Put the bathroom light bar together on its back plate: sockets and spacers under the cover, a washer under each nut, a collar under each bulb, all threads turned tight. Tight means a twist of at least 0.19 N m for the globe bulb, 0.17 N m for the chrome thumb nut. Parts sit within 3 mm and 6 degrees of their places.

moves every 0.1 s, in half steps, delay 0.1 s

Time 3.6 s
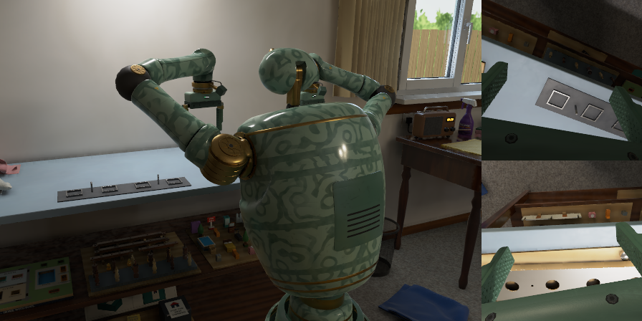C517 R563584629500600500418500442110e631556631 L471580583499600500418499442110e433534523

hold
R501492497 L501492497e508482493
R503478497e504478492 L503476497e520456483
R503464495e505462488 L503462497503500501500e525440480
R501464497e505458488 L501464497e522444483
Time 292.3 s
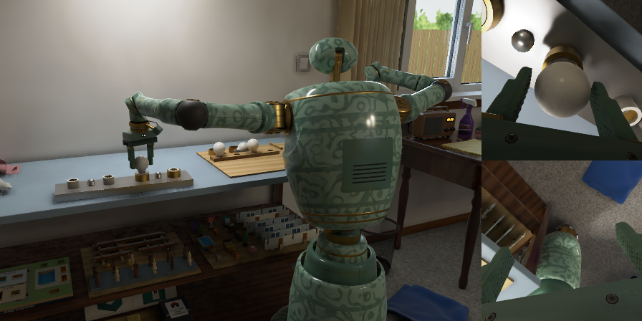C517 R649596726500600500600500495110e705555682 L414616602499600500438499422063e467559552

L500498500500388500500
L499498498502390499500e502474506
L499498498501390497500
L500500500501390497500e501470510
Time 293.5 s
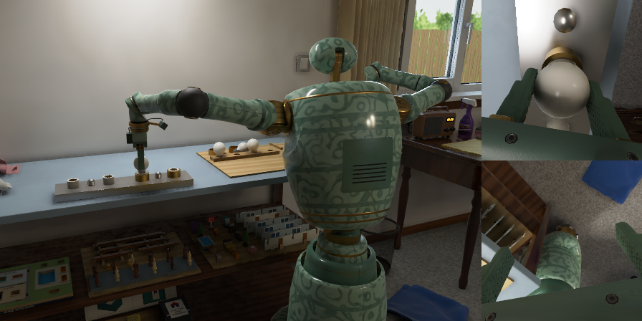C517 R649596726500600500600500495110e705555682 L414616602499600499511499401052e467551554

L500500500500612500500e500534492
L500500500501610502500
L500500500501610502500
L500500500503610501500e497530497
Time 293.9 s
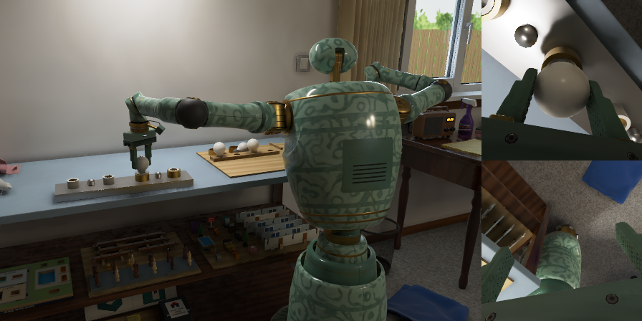C517 R649596726500600500600500495110e705556682 L414616602499600499442499418052e467558552

L500500500503610501500
L501500502501612502500e497532499
L503498501501612502500
L502498499501610502500e499528498
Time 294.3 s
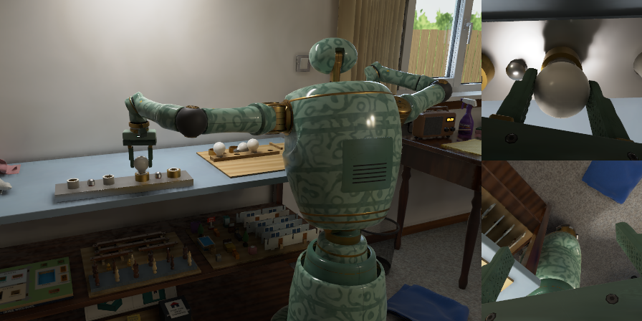C517 R649596726500600500600500495110e705556682 L414617602499600500400499497052e467564551

L502500499501610502500
L500500500500610500500e495528506
L500500500500610500500
L500500500501612502500
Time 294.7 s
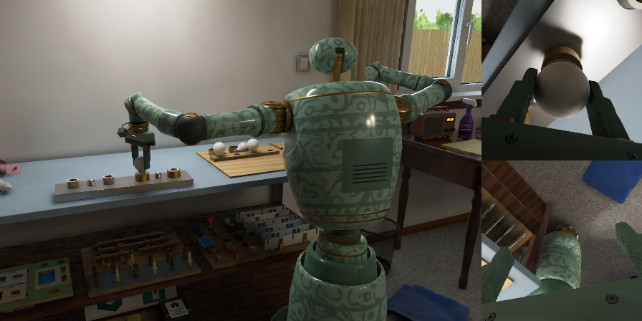C517 R649596726500600500600500495110e705555682 L414617602500600500430500571052e466570552

L502500499503612501500e499526503
L502500499503610501500
L502500499503610501500e499532504
L503500501503610501500
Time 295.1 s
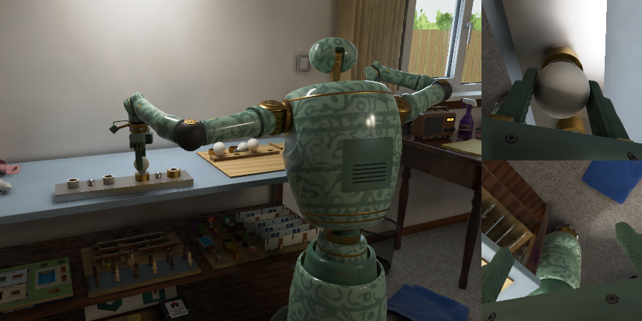C517 R649596726500600500600500495110e705555682 L414617602501600500505500600052e465575553

L503500501503612501500e498530507
L503500501503612501500
L502500499503602501500
L502500499502564499500e500520506
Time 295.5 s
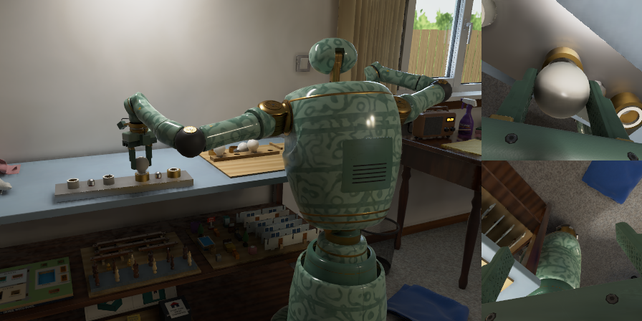C517 R649596726500600500600500495110e705556682 L414617602500600499577501564052e465581554

L502498499502524499500
hold
hold
L503498501501498497511
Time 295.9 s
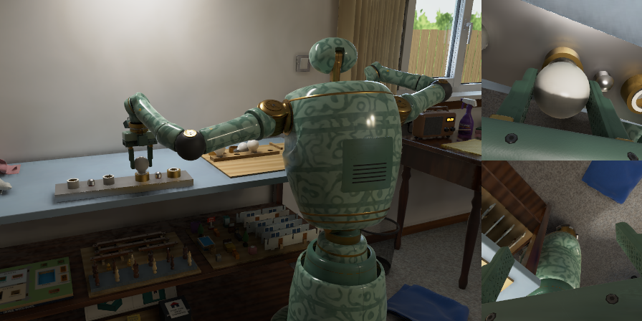C517 R649596726500600500600500495110e705555682 L414617602500600499588501548052e465583555

L503498501501490497500
L502498499504448499500
L501500497502406499500e501482491
L499500498501386497500
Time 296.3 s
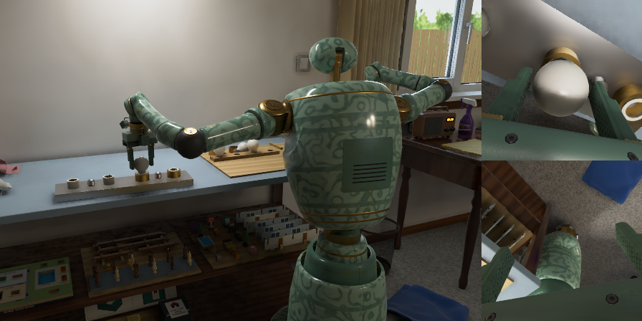C517 R649596726500600500600500495110e705555682 L414617602500600500572500569063e465582555

L500500500501382497500
L500498500499382498500e502472493
L500498500499382498500
L500500500499382498500e503476495
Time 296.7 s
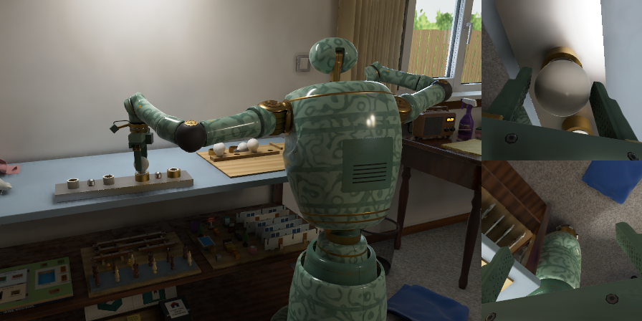C517 R649596726500600500600500495110e705555682 L414617602500600501505499600063e466576553

L502500499499382498500
L500498500500382500500e503474495
L500498500500382500500
L499500498501382497500e503476497
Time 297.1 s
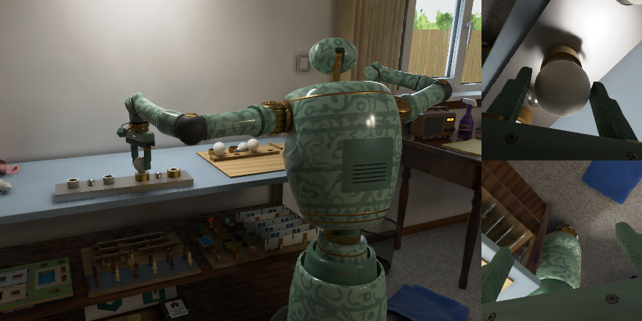C517 R649596726500600500600500495110e705555682 L414617602499600501419499559063e466570552

L499500498501382497500
L500498500499382498500e504472499
L502498499499384498500
L502498499499384498500e503474501
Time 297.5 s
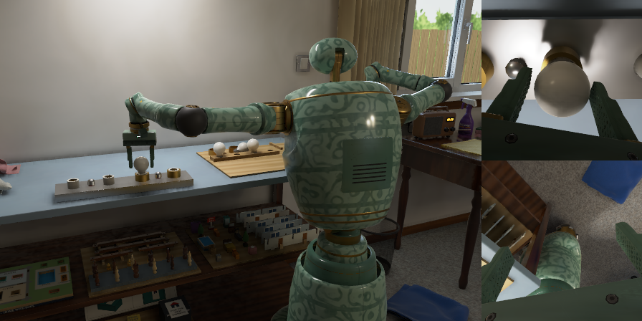C517 R649596726500600500600500495110e705556682 L414617602499600500401499485063e467564551

L500500500499384498500
L500500500502382499500e501474504
L500498500502382499500
L501498497501384497500e502470506
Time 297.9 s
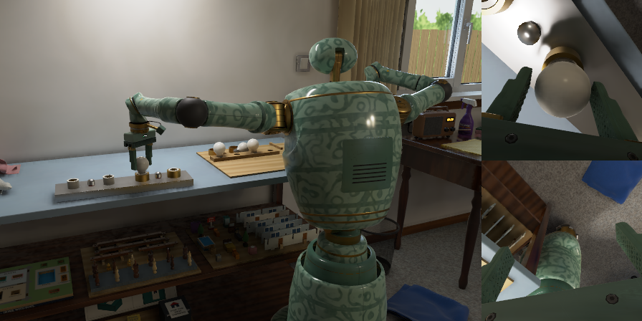C517 R649596726500600500600500495110e705556682 L414617602499600500448499415063e467558552

L501500497499382498500
L500500500499382498500e501470510
L500500500499392498460
L500498500502432499460
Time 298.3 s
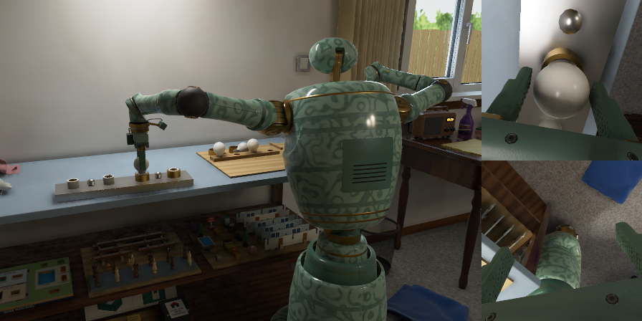C517 R649596726500600500600500495110e705555682 L414617602500600499542499409063e467551554

L499498498501484502460
L500498500501546502490e500518492
L500498500501592502490
L500500500501612502490e497534490
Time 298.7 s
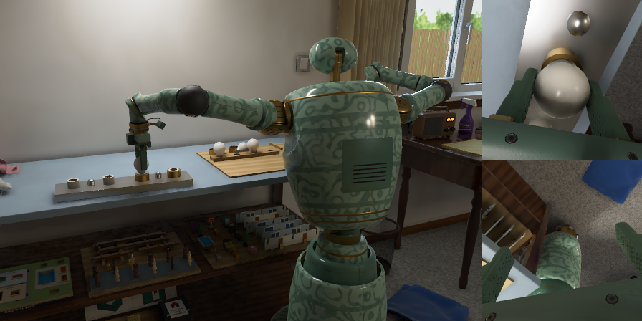C517 R649596726500600500600500495110e705555682 L414617602499600499546500411052e467550554

L500500500501616502500
L500498500501616502500e498534492
L500498500501616502500
L501500502501616502500e498532494
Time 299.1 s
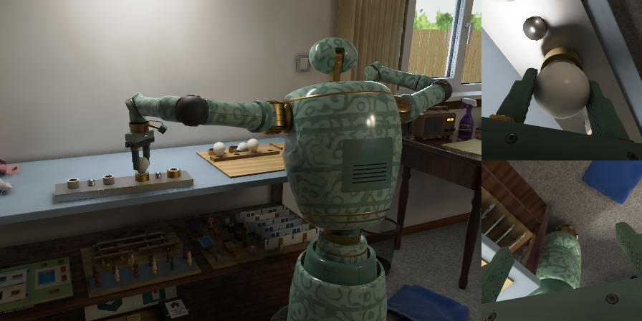C517 R649596726500600500600500495110e705555682 L414617602499600500455499411052e467556552

L501500502501616502500
L501498502501618502500e499532496
L500498500501616502500
L500498500501616502500e499530498
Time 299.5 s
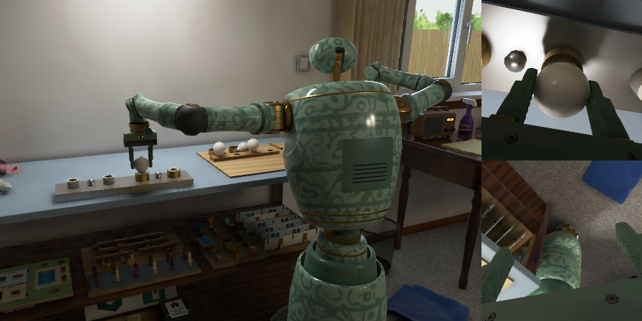C517 R649596726500600500600500495110e705555682 L414617602499600500403499477052e467563551

L500500500501616502500
L503500501501614502500e497530503
L503498501501616502500
L502498499500618500500e495528506
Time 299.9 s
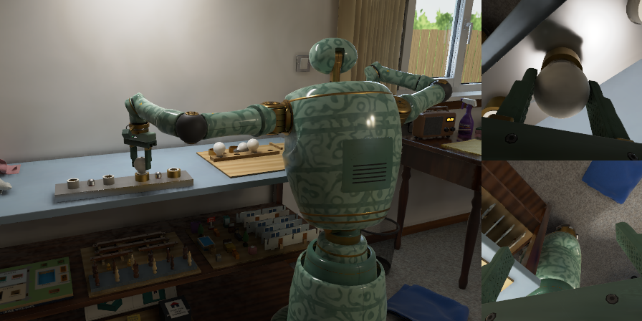C517 R649596726500600500600500495110e705556682 L414617602499600500419499558052e466569551

L502498499500612500500
L502498499503588501500
L502498499503564501500e499516503
L502498499503552501500
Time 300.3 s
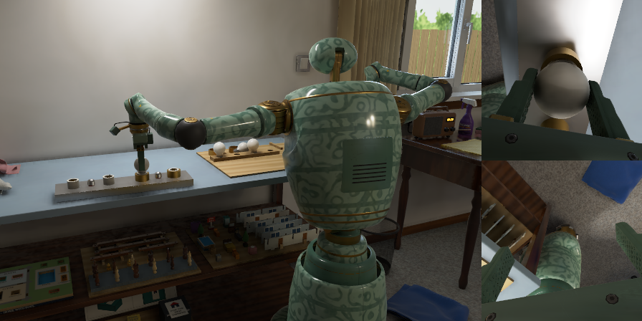C517 R649596726500600500600500495110e705555682 L414617602500600500473500596052e466574552

L502498499503550501500
L502498499503550501500
L502498499502550499500e497516505
L502498499502550499500
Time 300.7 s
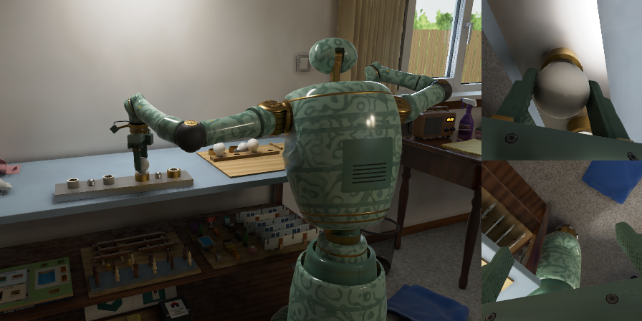C517 R649596726500600500600500495110e705556682 L414617602500600500516500599052e466576553

L503498501503548501500
L502498499500494500500
hold
hold
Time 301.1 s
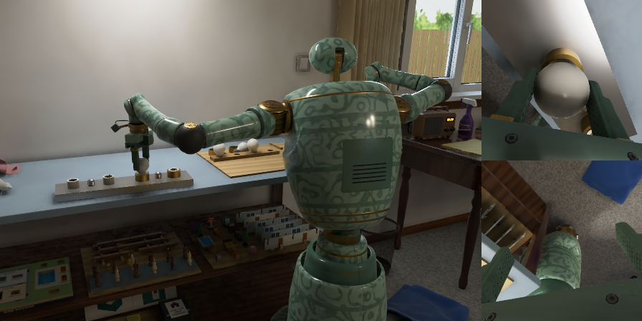C517 R649596726500600500600500495110e705555682 L414617602500600500529500596052e465577553

hold
hold
L502498499500496500514
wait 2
L499500498
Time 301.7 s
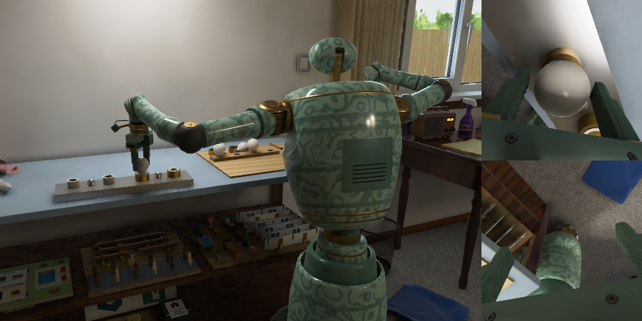C517 R649596726500600500600500495110e705555682 L414617602500600500528500596066e465577553

hold
hold
hold
L500484500
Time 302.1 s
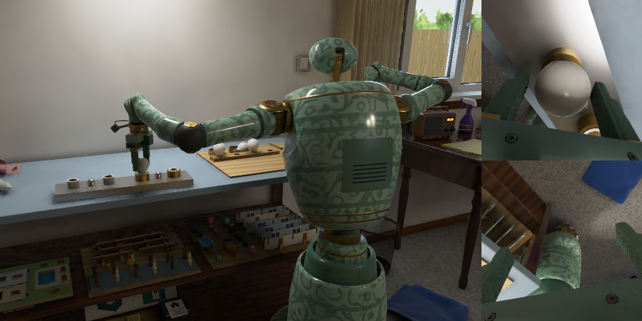C517 R649596726500600500600500495110e705555682 L414617602500600500527500596066e465577553

L500464500e495492506
L502432499e492478509
L505408503500498500500e494454506
L520408517500490500500e495432506
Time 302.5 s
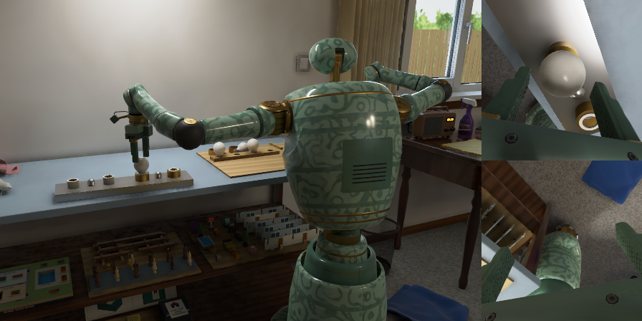C517 R649596726500600500600500495110e705556682 L414607602500600500526500596066e465574554

L539424536499478498500e500422506
L559454561499462498500e502432508
L578480581499448498507e498454513
L586494586499440498500
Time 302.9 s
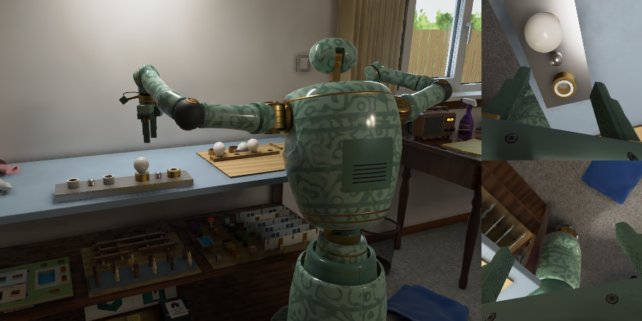C517 R649596726500600500600500495110e705555682 L424593612500600500505501600066e464560555

L588498588501438497500
L589500590501436497500
L589502590500436500500e474490550
L591502589499436498500
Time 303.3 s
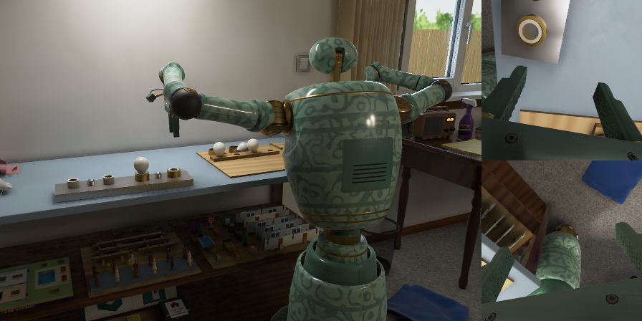C517 R649596726500600500600500495110e705555682 L440593628500600500466500594073e462553561

L585500585501440497500
L566500565501454497500e468528566
L542500541502470499500e476538551
L530500530502476499500e485524538
